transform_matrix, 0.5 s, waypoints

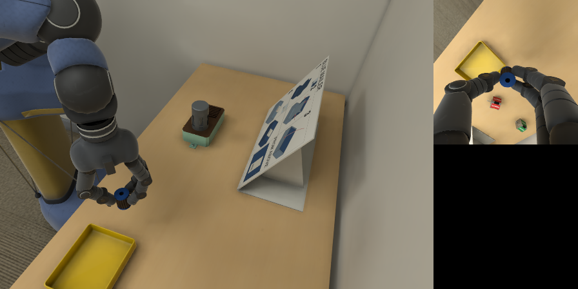R 390 -732 182, 1 1 -100, 96 30 1, 19, tips 0 -21 176, 15 20 177, -15 20 178. Base. Camera 524 -1115 686, 12 71 -69, 99 -12 5
matrix: -0.296 0.955 0.006 0.390 0.955 0.296 0.012 -0.732 0.010 0.009 -1.000 0.182; gripper: 0.019; thumb: 0.000 -0.021 0.176; index: 0.015 0.020 0.177; middle: -0.015 0.020 0.178
base: 0.000 0.000 0.000

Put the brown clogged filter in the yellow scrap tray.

matrix: -0.296 0.955 -0.001 0.356 0.955 0.296 0.000 -0.780 0.000 -0.001 -1.000 0.096; gripper: 0.004; thumb: 0.000 -0.009 0.171; index: 0.015 0.011 0.175; middle: -0.015 0.011 0.175
